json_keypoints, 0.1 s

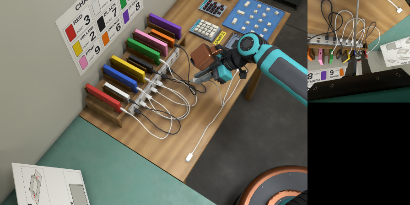R 630 -134 204, 61 44 -65, -58 81 0, 15. Camera 380 472 1199, 30 -39 -87, -86 -51 -6
{"arm": {"points": [556.0, -187.1, 282.9, 639.9, -148.3, 204.4, 619.6, -119.8, 204.5]}}

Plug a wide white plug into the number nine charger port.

{"arm": {"points": [579.2, -225.3, 279.3, 666.2, -196.8, 201.1, 657.9, -178.7, 201.0]}}
